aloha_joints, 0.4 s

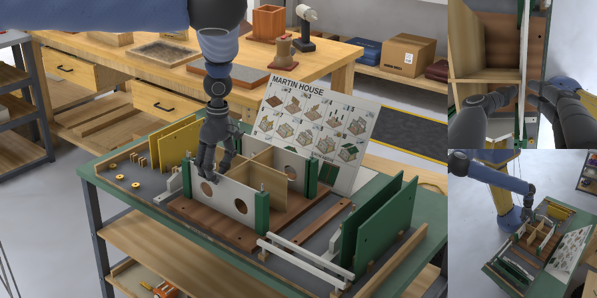R joints 92 49 -122 101 -64 -2 -43, 689 -378 157, -7 -2 -100, -100 -6 8, 18, tips 0 -21 177, 15 19 179, -15 20 179. Torso joints 891. Base. Camera -175 -1377 968, 58 65 -49, 73 -68 -3
[1.608, 0.862, -2.122, 1.769, -1.112, -0.033, -0.751, 0.12, 0.000, -0.021, 0.177, 0.015, 0.019, 0.179, -0.015, 0.020, 0.179, 0.891, 0.000, 0.000, 0.000]

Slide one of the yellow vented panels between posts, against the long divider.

[1.682, 0.858, -2.101, 1.828, -1.165, -0.005, -0.810, 0.12, 0.000, -0.021, 0.177, 0.015, 0.019, 0.178, -0.015, 0.020, 0.178, 0.889, 0.000, 0.000, 0.000]
